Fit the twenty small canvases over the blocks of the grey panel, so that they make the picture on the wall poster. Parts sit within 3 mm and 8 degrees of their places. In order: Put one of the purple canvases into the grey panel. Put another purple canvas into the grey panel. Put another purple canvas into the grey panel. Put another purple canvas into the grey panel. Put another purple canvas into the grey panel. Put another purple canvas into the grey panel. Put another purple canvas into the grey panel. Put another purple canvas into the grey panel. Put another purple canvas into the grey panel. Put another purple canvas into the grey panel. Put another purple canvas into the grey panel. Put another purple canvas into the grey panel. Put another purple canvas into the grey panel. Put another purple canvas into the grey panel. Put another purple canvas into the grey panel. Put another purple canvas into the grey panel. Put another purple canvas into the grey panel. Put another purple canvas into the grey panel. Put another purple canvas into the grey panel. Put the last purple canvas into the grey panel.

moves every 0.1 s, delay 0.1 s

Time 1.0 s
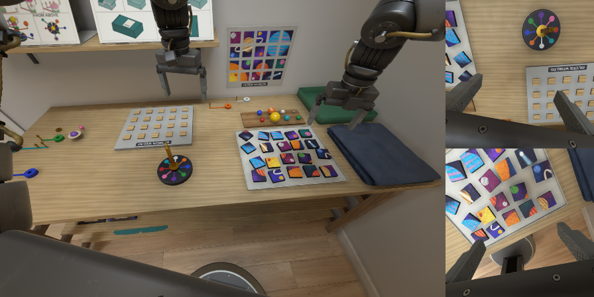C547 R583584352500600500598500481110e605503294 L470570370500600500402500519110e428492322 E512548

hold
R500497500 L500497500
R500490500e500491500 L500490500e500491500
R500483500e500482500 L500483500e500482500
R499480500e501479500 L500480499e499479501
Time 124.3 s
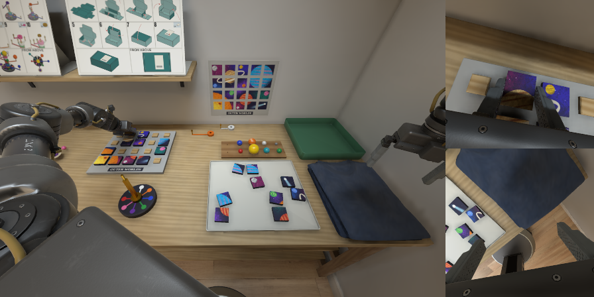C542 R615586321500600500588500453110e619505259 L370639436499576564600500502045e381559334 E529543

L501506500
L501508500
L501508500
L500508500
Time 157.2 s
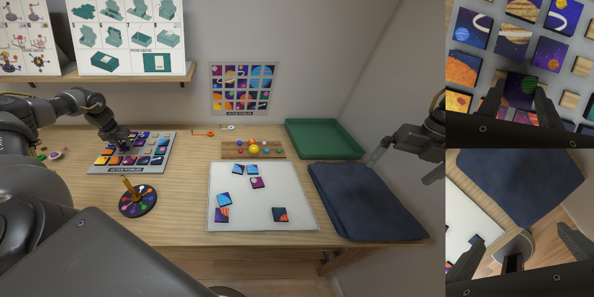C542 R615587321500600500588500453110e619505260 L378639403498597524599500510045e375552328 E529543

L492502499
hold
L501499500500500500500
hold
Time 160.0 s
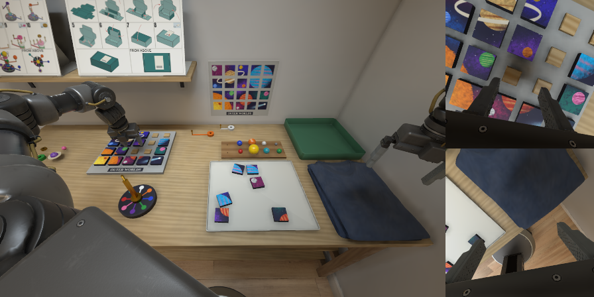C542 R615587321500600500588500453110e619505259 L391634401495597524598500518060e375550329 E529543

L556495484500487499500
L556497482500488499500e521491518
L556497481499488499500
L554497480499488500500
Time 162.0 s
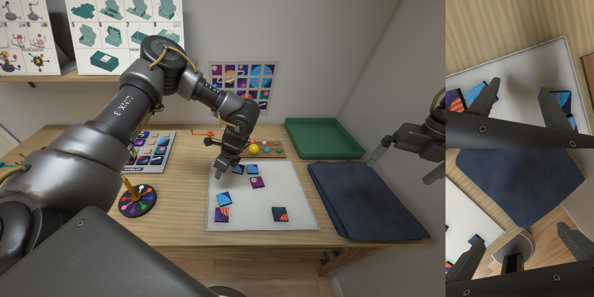C542 R615586321500600500588500453110e619505260 L501632357479597512549500587060e466531355 E529543

L550505471500487500500e555503479
L550506470500488500500e551507478
L550507468500488499500e546513478
L549508468500488499500e543515477
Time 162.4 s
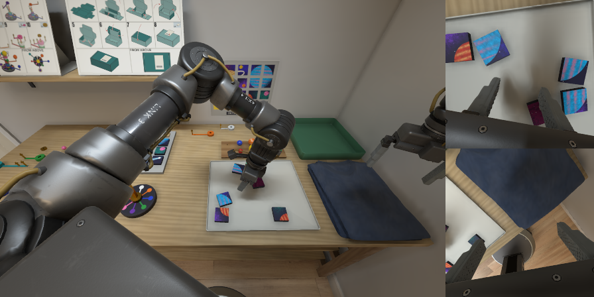C542 R615586321500600500588500453110e619505260 L521635345476597508533500594060e487533347 E529543

L548509467500488499500e543517474
L545510466500488500500e541518472
L542511465500488500500e538519471
L536512468500488500500e531518474
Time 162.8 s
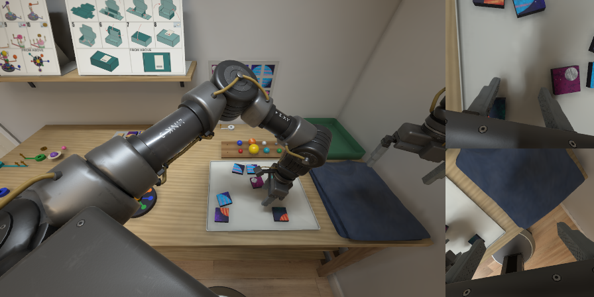C542 R615586321500600500588500453110e619505259 L538638334476597505519500598060e505540337 E529543

L527511473500489499500e524515477
L515507484500492499500e512509488
hold
hold
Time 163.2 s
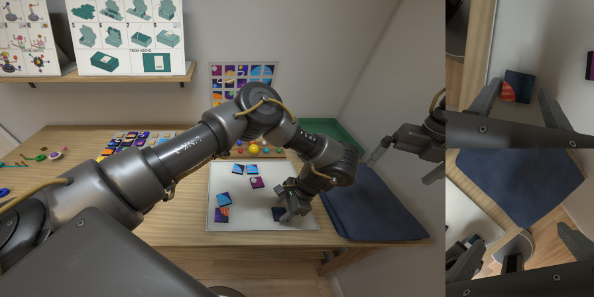C542 R615587321500600500588500453110e619505260 L552643322476597501502500600060e515546328 E529543

hold
hold
L500505500
L500511501
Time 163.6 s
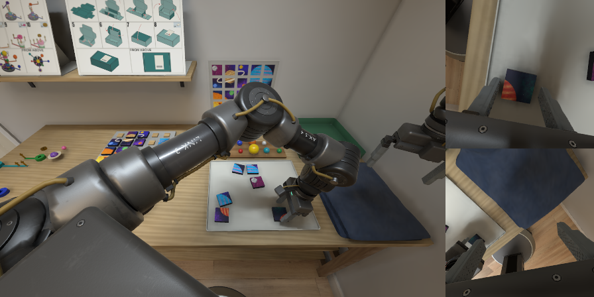C542 R615586321500600500588500453110e619505259 L552642321476597500501500600060e515546328 E529543

L500514501
L500513500
L500510499
L500506499
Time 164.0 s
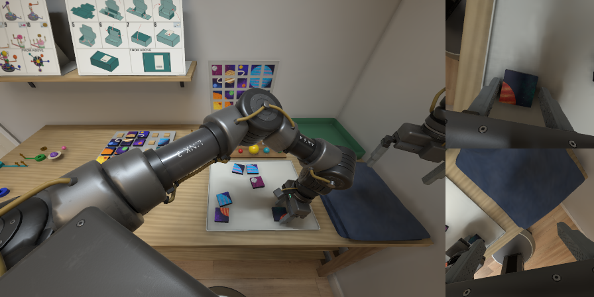C542 R615586321500600500588500453110e619505259 L552647322476597500501500600060e516549328 E529543

L500503500
hold
hold
L499500500500500500483
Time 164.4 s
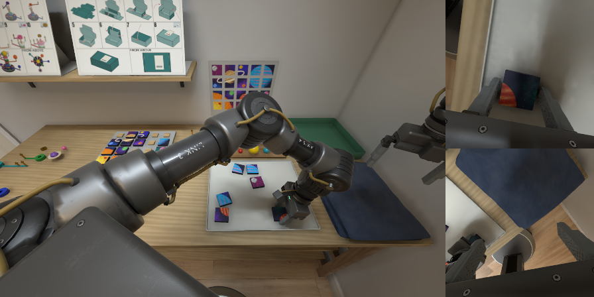C542 R615586321500600500588500453110e619505259 L552649322476597500502500600060e516551328 E529543

hold
hold
hold
hold
hold
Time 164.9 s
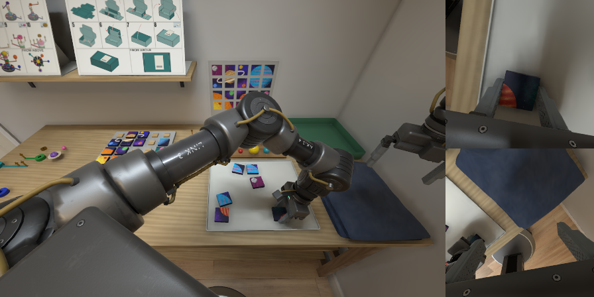C542 R615586321500600500588500453110e619505260 L552649322476597500502500600050e516551328 E529543

L500500500
hold
hold
L500486500500500500497
L498474501500501500500e497474501
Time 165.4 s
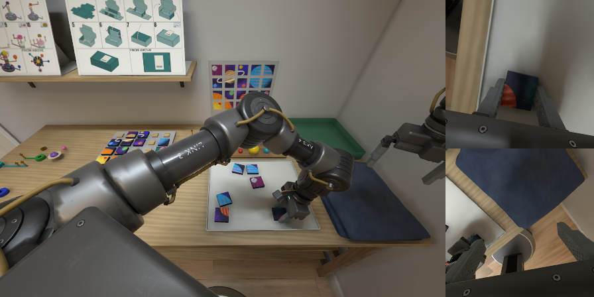C542 R615586321500600500588500453110e619505260 L552649322476597500502500600045e516551328 E529543

L484470509500506500500e486465511
L466477518500511500500e474469522
L453482526500514500500e463473530
L449486529499515500500e459476530
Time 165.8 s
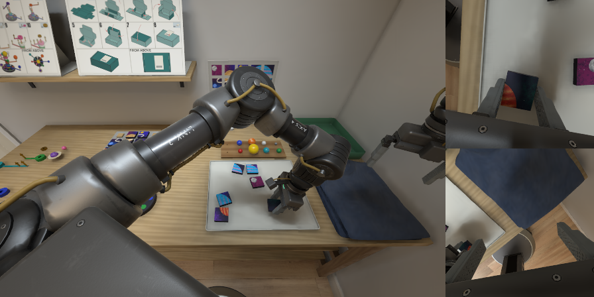C542 R615586321500600500588500453110e619505260 L546639325476597503509500600045e510540333 E529543

L448489529499515501500
L449490528500515501500
L448493528500514500500
L448494529500514500500
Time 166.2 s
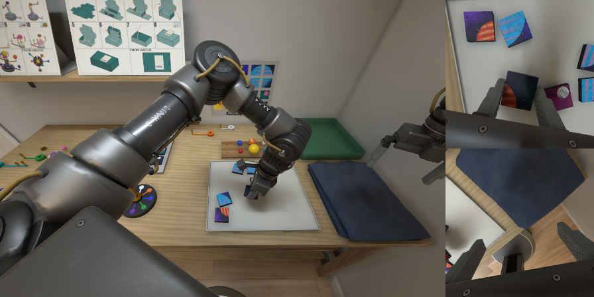C542 R615586321500600500588500453110e619505260 L523634337477597508532500595045e493531344 E529543

L447495529500515500500
L448495529500515501500
L448496529500515501500
L448497528500514501500
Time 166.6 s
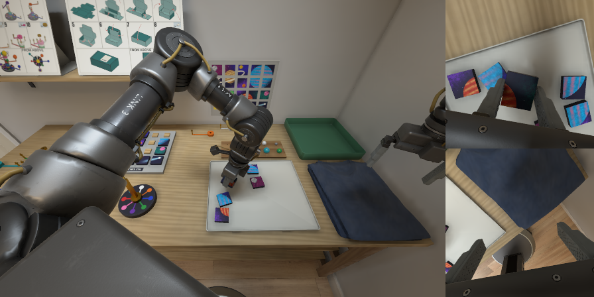C542 R615586321500600500588500453110e619505259 L502632349479597512551500586045e473527352 E529543

L448498528500514500500
L448498529500515500500
L447499529500515500500e436504504
L447499529500515500500e432512501
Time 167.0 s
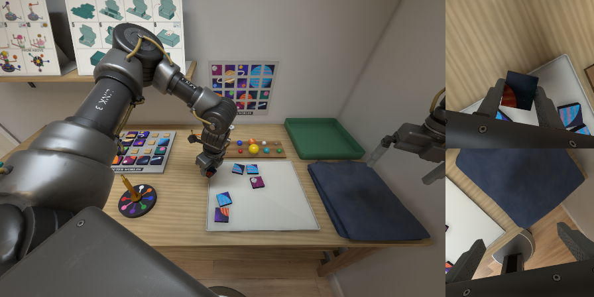C542 R615586321500600500588500453110e619505259 L481631360482597516567500574045e450526356 E529543

L447500528500515500500e432515497
L449501528500515500500e437513492
L448501529501515501500e437516488
L449502529501515501500e439517484
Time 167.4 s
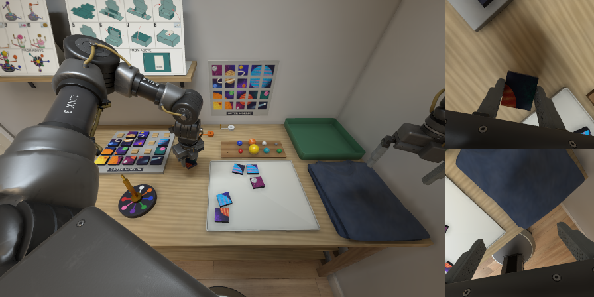C542 R615586321500600500588500453110e619505259 L461632372486597519581500559045e423530354 E529543

L448503529501515500500e440521480
L449503528500515500500e446521478
L449504528500515500500
L449505528500515500500e459518477
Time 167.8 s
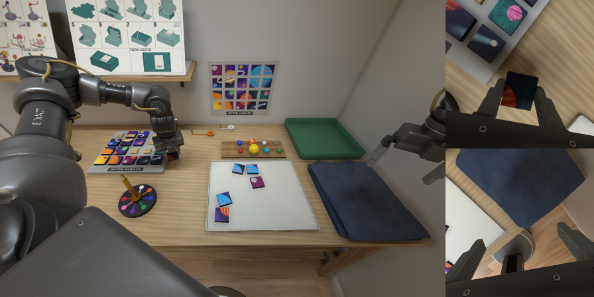C542 R615586321500600500588500453110e619505259 L440632383490597522591500541045e400538347 E529543

L450506528501515500500e465517478
L449507528501515501500e470521480
L449510528501515501500e477516483
L451512526500515500500e485511488
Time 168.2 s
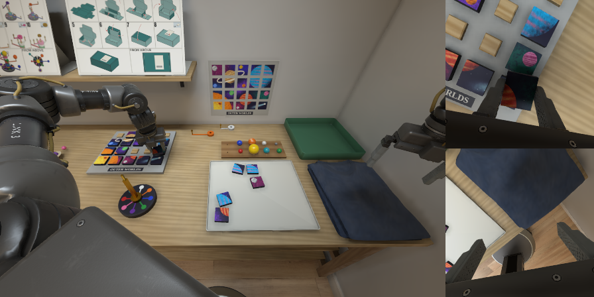C542 R615586321500600500588500453110e619505260 L419635394495597523598500522045e385546338 E529543

L459512523501515500500e490510492
L468511519501514500500e493510495
L481507511501510500500e496507497
hold
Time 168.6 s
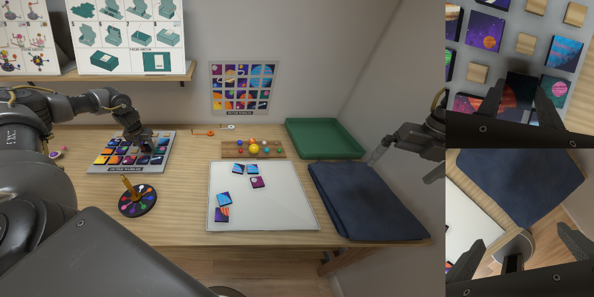C542 R615586321500600500588500453110e619505259 L404640403500597524600500503045e381550334 E529543

L500500500
hold
hold
hold
L501502500
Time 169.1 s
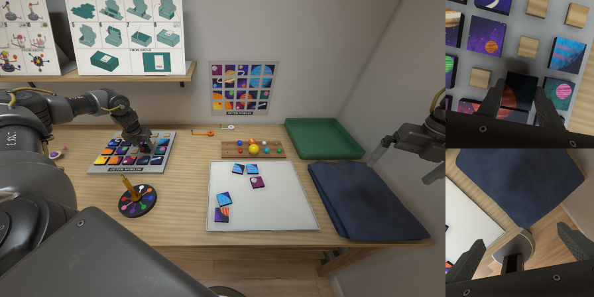C542 R615586321500600500588500453110e619505260 L403640403500597525600500501045e380551334 E529543

L502505501
L502508501
L501509500
L500508499
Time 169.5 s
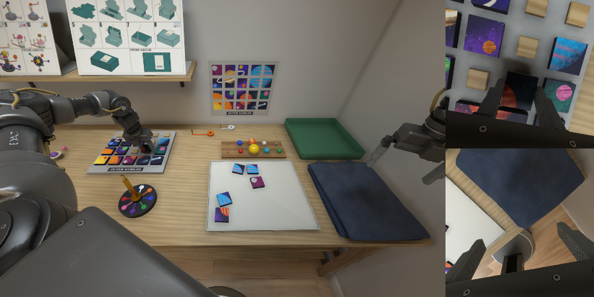C542 R615586321500600500588500453110e619505260 L403642404500597525600500501045e381551335 E529543

L500507499500499500511
hold
hold
L500503501
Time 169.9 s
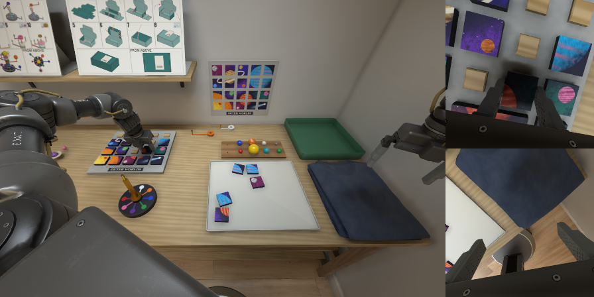C542 R615586321500600500588500453110e619505260 L403644404500597525600500502052e381552336 E529543

hold
hold
hold
hold
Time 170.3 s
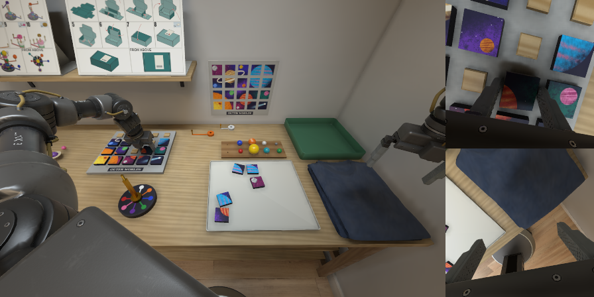C542 R615586321500600500588500453110e619505259 L403645403500597524600500502056e381552335 E529543

hold
L500487500
L503473499500500500504
L517469494502500500500
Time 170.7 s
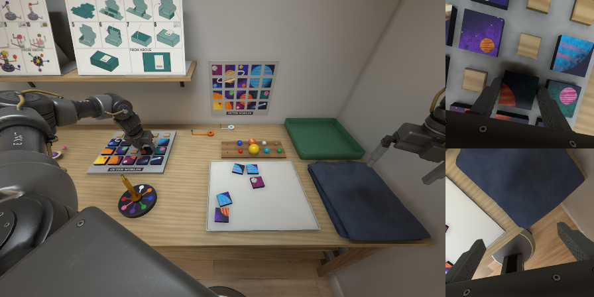C542 R615586321500600500588500453110e619505259 L403644403500597524600500502056e381552335 E529543

L533475488504499501500
L547483483505498501500
L552487483505498500500
L554491482504499500500
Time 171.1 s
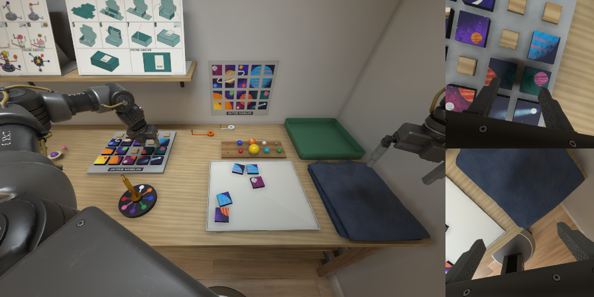C542 R615586321500600500588500453110e619505260 L415634400499596529600500503060e380549334 E529543

L554493481504499500500e521491517
L554495481505498500500e526491520
L555496481505498500500e534491524
L554498481504498500500e539492525
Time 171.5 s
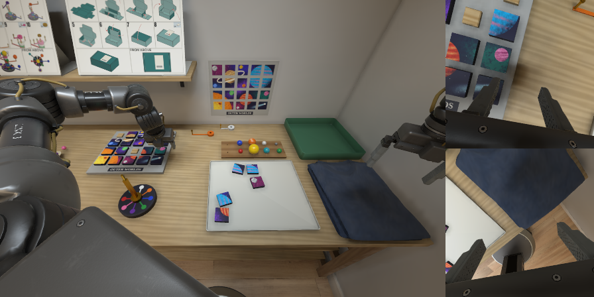C542 R615586321500600500588500453110e619505260 L436630392498594535600500506060e388546340 E529543

L554499481504498500500
L555499481505498500500
L555500480505499500500e563487525
L555501480505499500500e571483522
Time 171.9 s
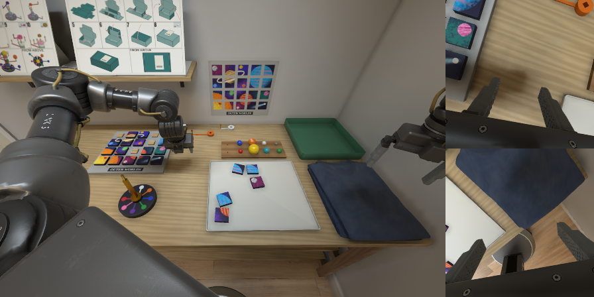C542 R615586321500600500588500453110e619505259 L458630385496591541600500508060e405543350 E529543

L554501481505498501500e577479517
L554502481505498500500e581484511
L554503481505498500500e584484504
L554504481505498500500e582492498
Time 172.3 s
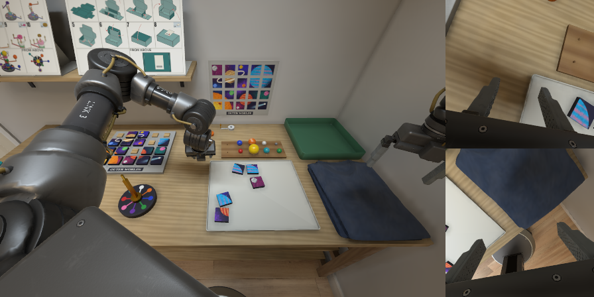C542 R615586321500600500588500453110e619505259 L480630377495588548599500510060e435536358 E529543

L555505480505498501500e586491490
L554506480504498501500e583495483
L553507481505498501500e577499478
L554508481505498500500e574502472
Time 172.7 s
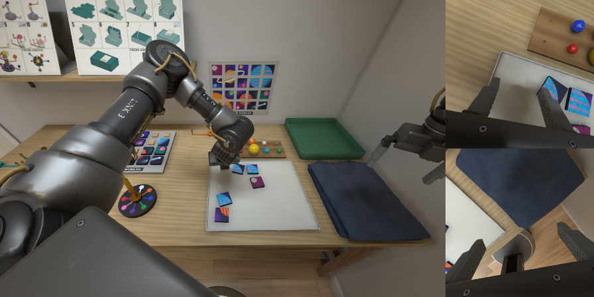C542 R615586321500600500588500453110e619505259 L501633370493584553599500513060e468533355 E529543

L553509481505498500500e568506469
L553511481505499500500e561513468
L550514481505499501500
L543514485505498501500
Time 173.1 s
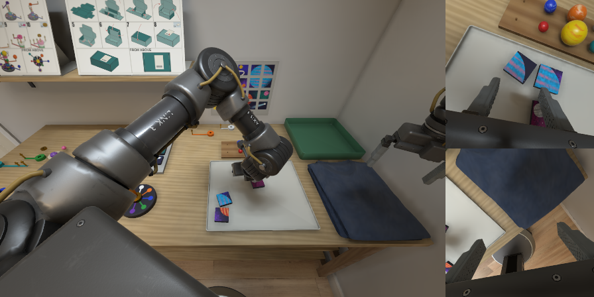C542 R615586321500600500588500453110e619505260 L522636363491580559599500516060e496535343 E529543

L534513488505498501500
L519508493
hold
L500500500
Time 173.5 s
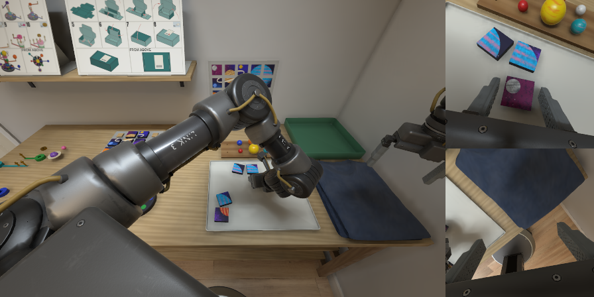C542 R615586321500600500588500453110e619505260 L536641357488577563598501518060e510544333 E529543

hold
L500500500
L500503500
L499508501
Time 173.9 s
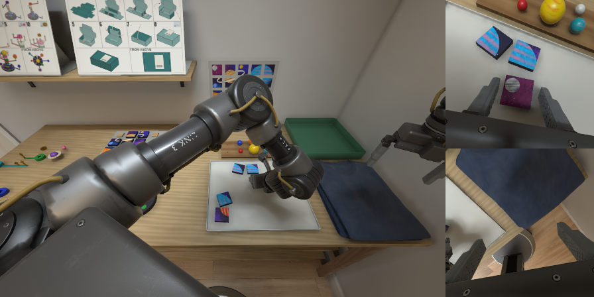C542 R615586321500600500588500453110e619505259 L537641357488577563598500518060e510544333 E529543

L498513501
L499514501
L499512500
L500508500
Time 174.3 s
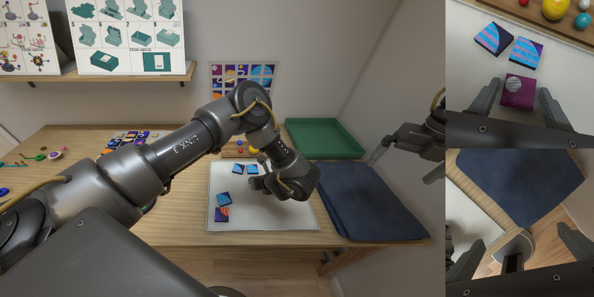C542 R615586321500600500588500453110e619505259 L536645358488577563598500518060e510547333 E529543

L500504499
L500502499
hold
L500500500500500500483
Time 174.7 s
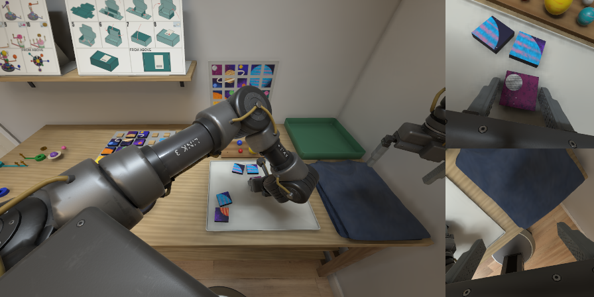C542 R615586321500600500588500453110e619505259 L536648358488576563598500518060e511549333 E529543

L500500500
hold
hold
hold
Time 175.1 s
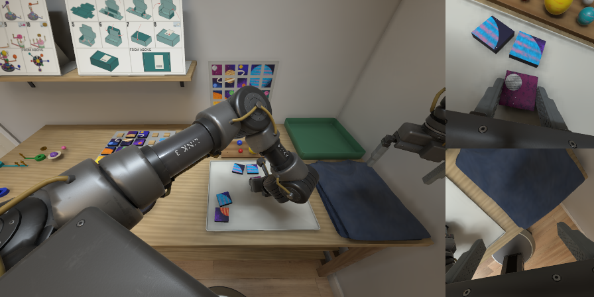C542 R615586321500600500588500453110e619505260 L536648358488576563598500518048e511549333 E529543

hold
hold
L500500500500500500496
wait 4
L500487500
L497475501
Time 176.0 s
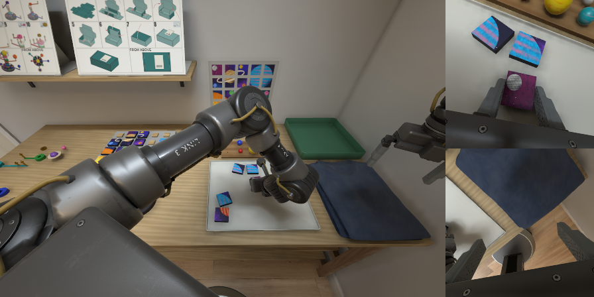C542 R615586321500600500588500453110e619505259 L536648358488576563598500518045e511549333 E529543

L481476508e484475512
L462488516e472482522
L448495523e463487528
L444497525e458489529
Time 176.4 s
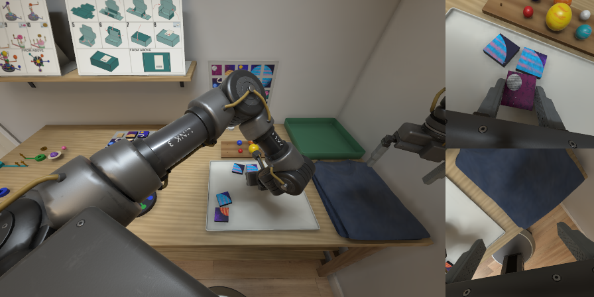C542 R615586321500600500588500453110e619505260 L532640360488576564598500518045e505542338 E529543

L443498525e456491527
L444498523e452491526
L444498523e451492523
L444498524
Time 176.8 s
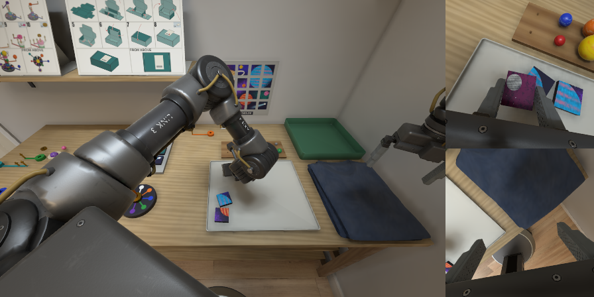C542 R615586321500600500588500453110e619505259 L507640370489576563598500518045e487538348 E529543

L444499524
L445498524e429502519
L444498524e418509516
L444499523e411515510
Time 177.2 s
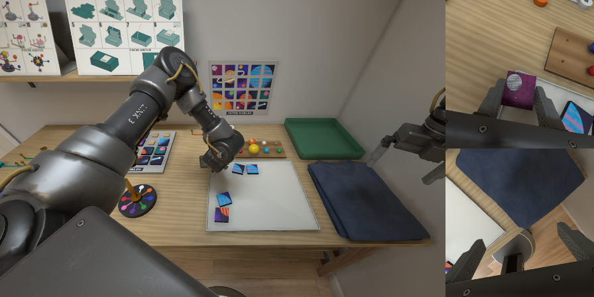C542 R615586321500600500588500453110e619505259 L485639380489576563598500518045e463536356 E529543

L444499524e406517501
L445499524e404522491
L444499524500501500500e401528481
L444499524500502500500e406527470
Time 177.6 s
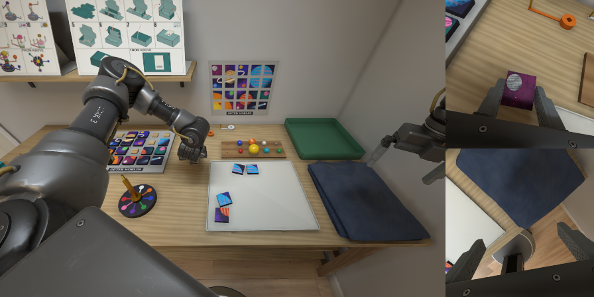C542 R615586321500600500588500453110e619505259 L463638389488577563598500518045e427543358 E529543

L442498524500503500500
L444499524501503500500
L445499524501503500500
L445499524
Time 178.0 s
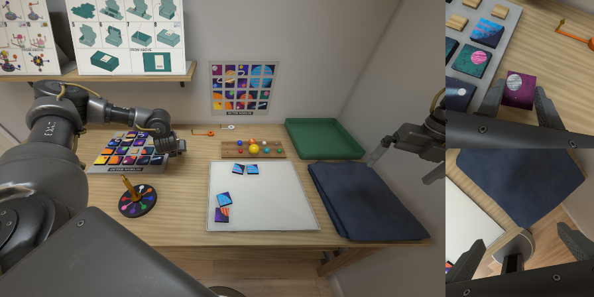C542 R615586321500600500588500453110e620505259 L441638398490577563599500515045e394551345 E529543

L446500523500503500500
L446499524
L445499524500503500500
L445499524500503499500
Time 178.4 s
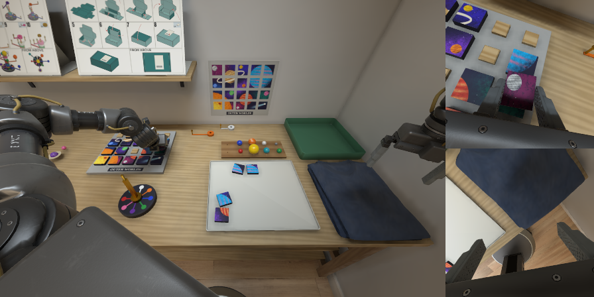C542 R615586321500600500588500453110e619505259 L421638407492577564599501512045e378554332 E529543

L446500523500503500500
L445501523501502500500
L445500523501502500500
L445500524500502500500
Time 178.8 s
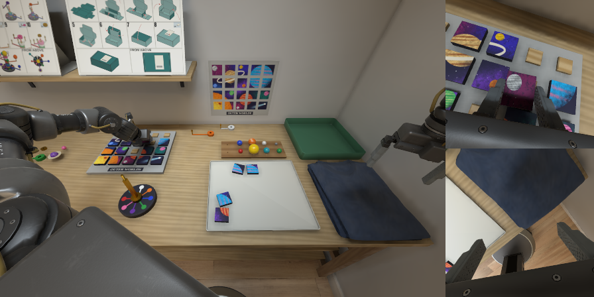C542 R615586321500600500588500453110e619505260 L396638417494577564600500508045e372555325 E529543

L445500524500503500500
L445501524
L445502523500502500500
L446502523500502500500
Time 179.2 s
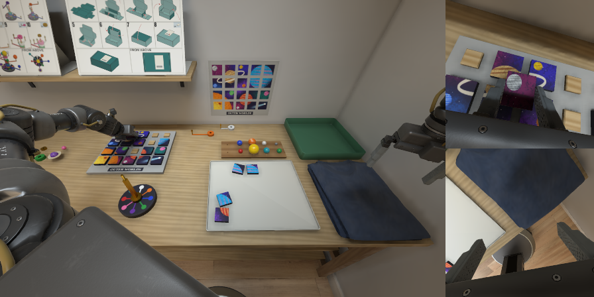C542 R615586321500600500588500453110e619505259 L374638427497577564600500505045e373557326 E529543

L453502521501502501500
L463502517501502501500
L479501509
L493500503
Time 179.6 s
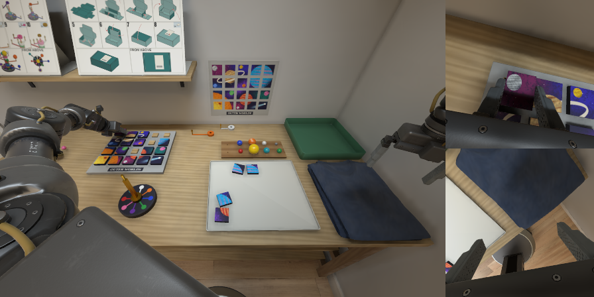C542 R615586321500600500588500453110e619505259 L355639435499576564600500502045e383563335 E529543

hold
hold
hold
L500503500
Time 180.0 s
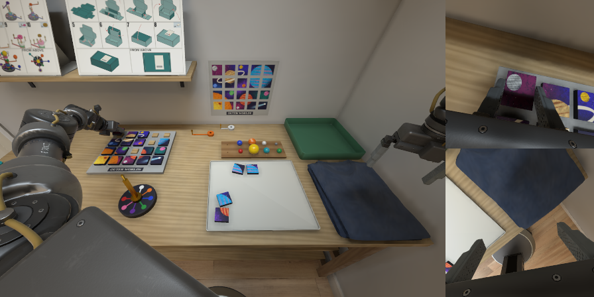C542 R615586321500600500588500453110e619505260 L353639436499576565600500501045e385566337 E529543

L501506499
L501508499
L501509499
L500509499
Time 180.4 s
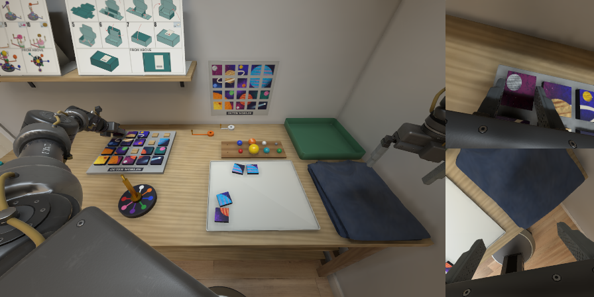C542 R615586321500600500588500453110e619505259 L353641435499576565600500502045e385567337 E529543

L501508500500500500512
hold
hold
hold
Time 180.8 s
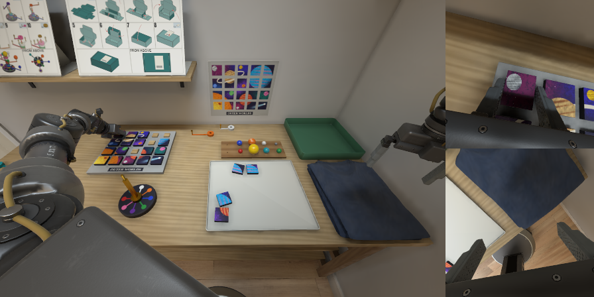C542 R615586321500600500588500453110e619505260 L353644436499576565600500501054e386569338 E529543

hold
hold
hold
hold
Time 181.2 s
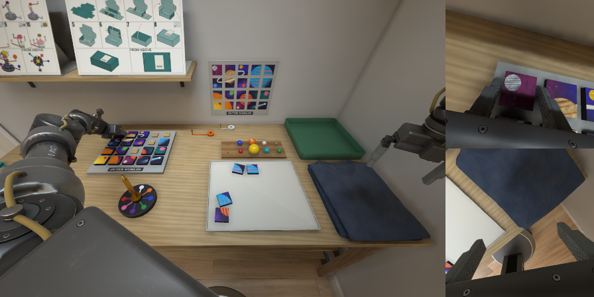C542 R615586321500600500588500453110e619505260 L353644435499576565600500501057e386570337 E529543

L499487501
L502474499499500500460
L518470493497501500460
L538477485495504500460
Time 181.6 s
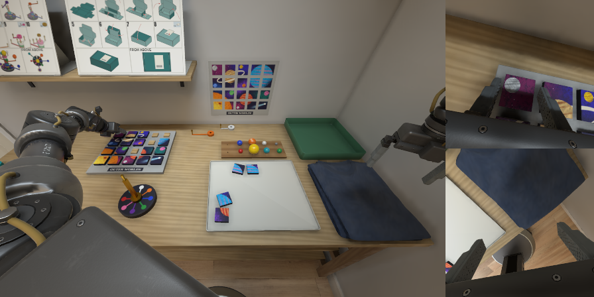C542 R615586321500600500588500453110e619505259 L354640435499577564600500502054e384565336 E529543

L551484481493505500460
L556489479492505500500
L559492480492505500500
L558494479492505500500
